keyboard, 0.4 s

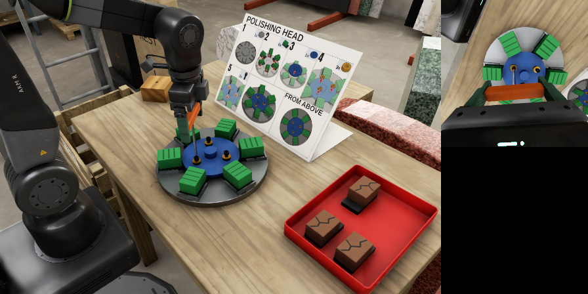R -96 469 660, -1 100 2, 22 -1 98, 95. Base. Camera 631, -4 64 77, 100 6 0

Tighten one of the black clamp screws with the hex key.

> d1 q49 x10
